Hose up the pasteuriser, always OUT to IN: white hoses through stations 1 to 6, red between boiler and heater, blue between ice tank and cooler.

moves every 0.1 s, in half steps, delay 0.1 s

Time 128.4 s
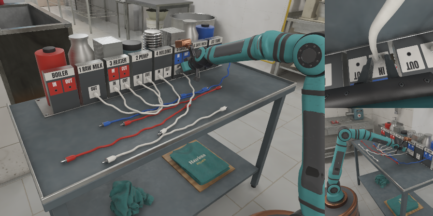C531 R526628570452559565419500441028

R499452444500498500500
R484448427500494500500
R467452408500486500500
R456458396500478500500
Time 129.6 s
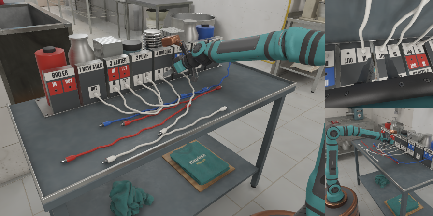C531 R504614522432560542448501415028

R430500390498462502500
R428502392498462500500
R428506392500462500500
R426508392500464500500
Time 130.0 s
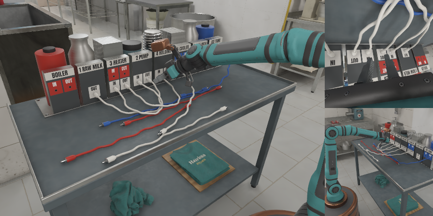C531 R491614503424560526467500405028

R426512392500464502500
R426516396498464502500
R429520406498466502500
R435524415498468500500
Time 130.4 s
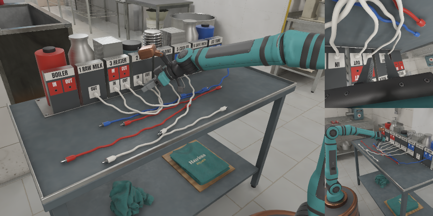C531 R478617485420560510488501401028

R446528435500472500500
R459526454500478500500
R477518475
hold
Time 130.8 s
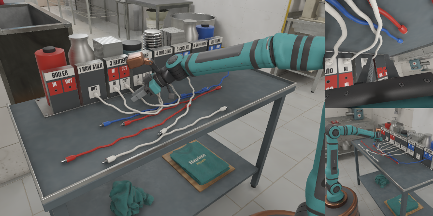C531 R469622474420560497504501400028

hold
R502496498500498502500
hold
hold
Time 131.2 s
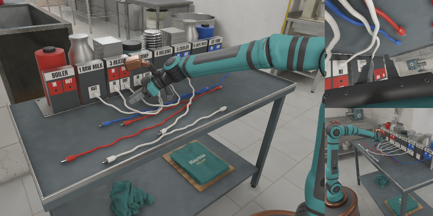C531 R468623474420559496505500400028

R502496498500500500500
hold
hold
R516494491500492500500
R531488480500482500500
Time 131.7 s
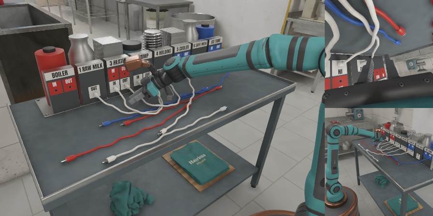C531 R468622473420560495506500400028

R554482463500468500500
R571478450500458498500
R587476437500450498500
R598476430500444498500
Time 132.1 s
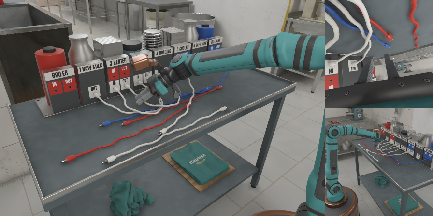C531 R479619466423560478528501404028

R604480426500440498500
R604486426500440496500
R598496428500442496500
R591508435500446498500
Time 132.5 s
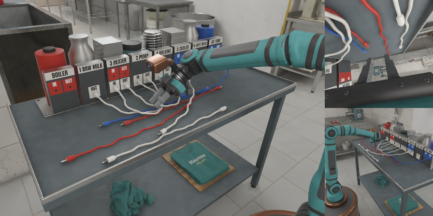C531 R496617453436561454559501419028

R569524450500454498500
R548534465500464498500
R525526481
hold
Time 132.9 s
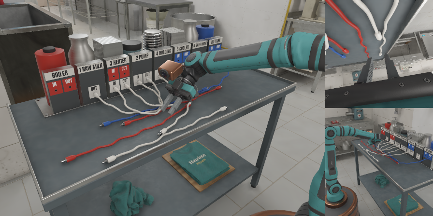C531 R506622447448562441576501435028

R506502496
hold
hold
R502498498500498500500
hold
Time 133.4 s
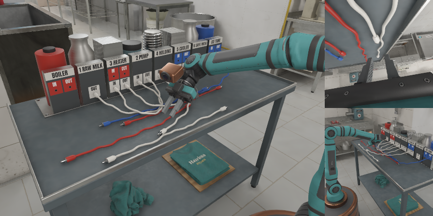C531 R506622446449562440577500436028

R496506494
R487522487
R481540479500498500500
R479556477498496500500
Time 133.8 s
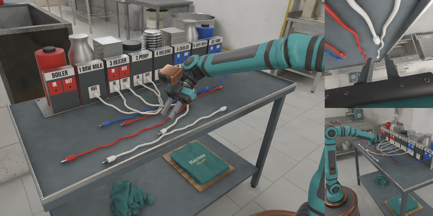C531 R504626444450562439577500436028

R483558481
R491552488
R496536494
R494518502
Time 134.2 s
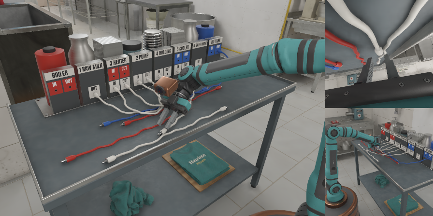C531 R502636442451561438578500438028

R492506504
R492500506
R496502504
R500508502
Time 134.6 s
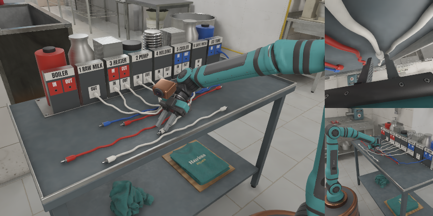C531 R500637443451561438578500438028

R502514500
R502512498
R502508498
hold
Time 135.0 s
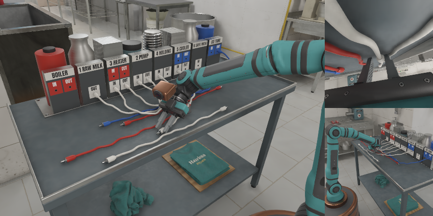C531 R500639443451561438578500438028

hold
R502498498500500500472
hold
hold
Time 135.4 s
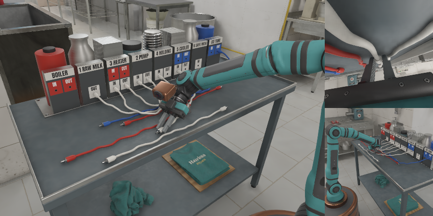C531 R500639443451561438578500438017

hold
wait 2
R504480506
R509462516500502500500
R514444539502510500500
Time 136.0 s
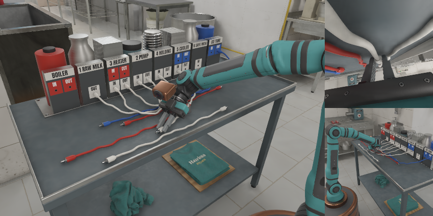C531 R500637444451561438578499437016

R522438563502522500500
R529442589500536500500
R532446606500548502500
R534456616500556502500
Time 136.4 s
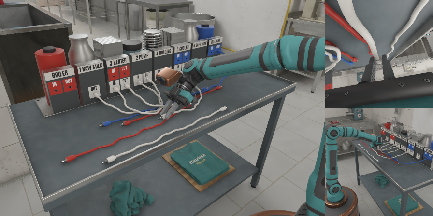C531 R505627458440561448565499424016

R533464620502560502500
R533472618502562500500
R530478616502562500500
R528482615502562500500
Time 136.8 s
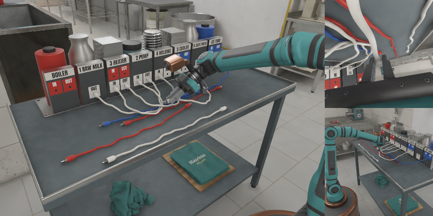C531 R510622479426561472534499406016

R526486613502562502500
R526488613502562502500
R524490611502562502500
R524492609502562500500
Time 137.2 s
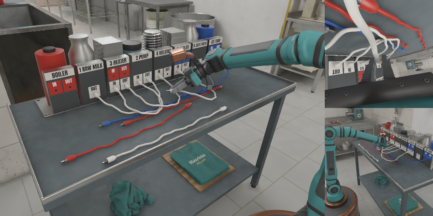C531 R514620499420560501498499400016

R520494609502562500500
R518494609502562500500
R518496609502562500500
R516500611502562500500
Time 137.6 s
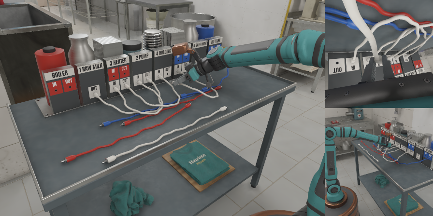C531 R517620518426560529462499407016

R512504611502560500500
R508510604504556500500
R503514596504552500500
R499518588504546500500
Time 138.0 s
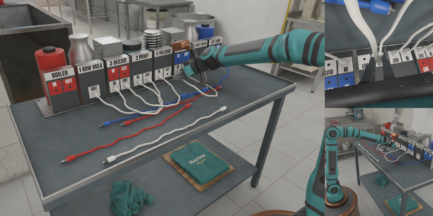C531 R519621537440560553433500425016

R493526587502540500500
R484532579502532500500
R479530563
R482518543
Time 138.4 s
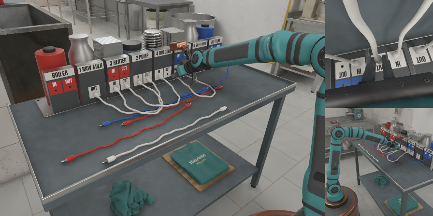C531 R517627551452560564420500440016

R491508521
hold
hold
hold
R498498504500500502500
